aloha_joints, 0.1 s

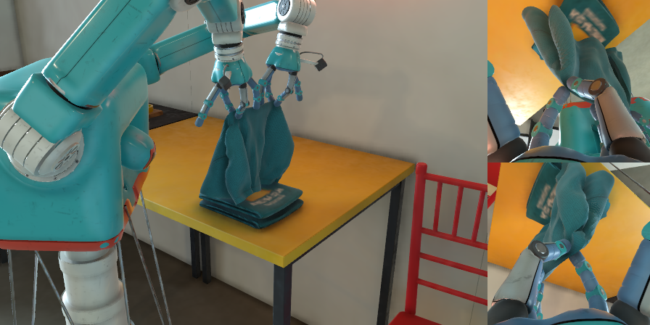R joints 141 30 -100 100 -45 58 136, 341 67 261, 9 19 -98, -60 79 9, 2, tips 0 -6 123, 97 0 107, 0 9 122, -56 0 124. L joints 100 55 -68 90 -60 104 16, 436 176 260, -22 -8 -97, 68 -73 -9, 1, tips 0 7 123, 94 0 109, 0 -7 121, -48 0 123. Torso joints 373. Base. Camera 330 -959 534, 2 93 -36, 100 -3 -1
[1.747, 0.956, -1.190, 1.574, -1.047, 1.810, 0.278, 0.00, 0.000, 0.007, 0.123, 0.094, 0.000, 0.109, 0.000, -0.007, 0.121, -0.048, 0.000, 0.123, 2.458, 0.530, -1.740, 1.740, -0.791, 1.008, 2.378, 0.01, 0.000, -0.006, 0.123, 0.097, 0.000, 0.107, 0.000, 0.009, 0.122, -0.056, 0.000, 0.124, 0.373, 0.000, 0.000, 0.000]

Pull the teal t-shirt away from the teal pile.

[1.770, 0.941, -1.177, 1.529, -1.043, 1.822, 0.265, 0.00, 0.000, 0.003, 0.122, 0.096, 0.000, 0.107, 0.000, -0.003, 0.119, -0.048, 0.000, 0.123, 2.471, 0.542, -1.734, 1.709, -0.783, 1.061, 2.351, 0.00, 0.000, -0.003, 0.121, 0.097, 0.000, 0.108, 0.000, 0.005, 0.119, -0.056, 0.000, 0.124, 0.373, 0.000, 0.000, 0.000]
